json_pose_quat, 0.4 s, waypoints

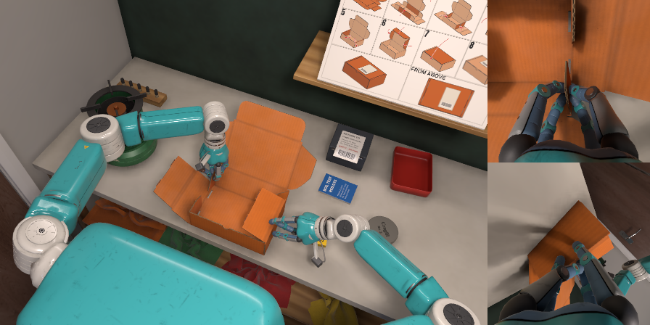R 407 -120 927, 0 80 -60, 1 60 80, 0, tips 0 21 111, 17 0 131, 0 28 132, -18 0 131. L 496 127 932, -16 0 -99, -68 72 11, 5, tips 0 8 124, 13 0 124, 0 -11 124, -10 0 124. Base. Camera -138 -227 1945, 56 23 -80, 39 -92 1
{"right": {"position": [0.407, -0.120, 0.927], "rotation": [0.003, -0.006, -0.894, -0.448], "gripper": 0.000, "thumb": [0.000, 0.021, 0.111], "index": [0.017, 0.000, 0.131], "middle": [0.000, 0.028, 0.132], "ring": [-0.018, 0.000, 0.131]}, "left": {"position": [0.496, 0.127, 0.932], "rotation": [0.073, 0.372, -0.925, -0.029], "gripper": 0.005, "thumb": [0.000, 0.008, 0.124], "index": [0.013, 0.000, 0.124], "middle": [0.000, -0.011, 0.124], "ring": [-0.010, 0.000, 0.124]}, "base": [0.000, 0.000, 0.000]}

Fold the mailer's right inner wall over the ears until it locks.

{"right": {"position": [0.406, -0.121, 0.917], "rotation": [0.007, -0.008, -0.899, -0.437], "thumb": [0.000, 0.023, 0.109], "middle": [0.000, -0.003, 0.122], "ring": [-0.019, 0.000, 0.131]}, "left": {"position": [0.497, 0.127, 0.931], "rotation": [0.074, 0.372, -0.925, -0.029], "gripper": 0.000, "thumb": [0.000, -0.017, 0.105], "index": [-0.021, 0.000, 0.096], "middle": [0.000, 0.024, 0.094], "ring": [0.023, 0.000, 0.094]}}
